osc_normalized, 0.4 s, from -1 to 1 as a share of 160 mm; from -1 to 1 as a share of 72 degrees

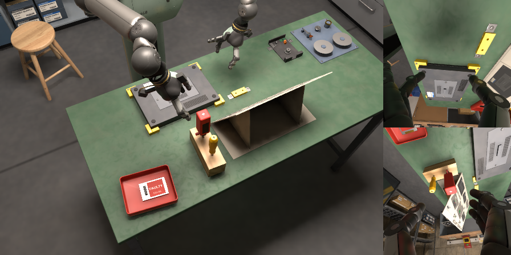R 709 -139 332, 10 42 -90, -96 29 2, 89, tips 0 -54 145, 23 53 147, 0 52 147, -23 53 147. L 436 186 135, 0 -34 -94, 100 2 -1, 89, tips 0 54 145, 23 -103 129, 0 -53 147, -23 -103 129. Base. Camera 1280 -410 1183, -47 25 -85, 45 89 1

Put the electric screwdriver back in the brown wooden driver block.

done
